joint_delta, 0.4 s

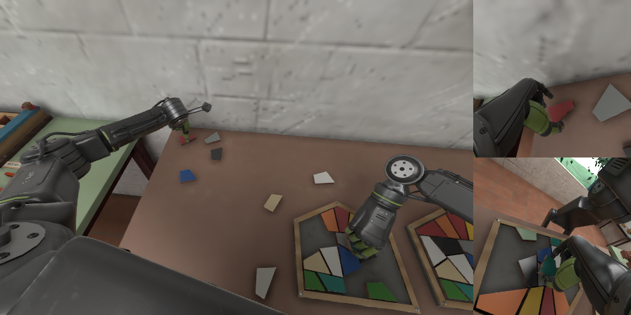R joints 67 52 -87 99 110 -97 -118, 323 -239 62, -6 2 -100, -96 27 7, 24, tips 15 20 124, 16 73 125, 6 45 63, -10 43 56, -22 41 51. L joints 51 52 -61 84 31 -71 75, 568 396 41, 0 1 -100, -77 -64 -1, 37, tips 15 -11 124, 15 -82 126, 6 -44 74, -10 -40 66, -21 -39 60. Torso joints 463. Base. Camera 95 24 605, 58 19 -79, 31 -95 0

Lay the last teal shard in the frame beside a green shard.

R485598464600386402283485t501515497i501487497m500500500r500500500l500500500 L500499500499500500500501t500500500i500500500m500500500r500500500l500500500 B500500500
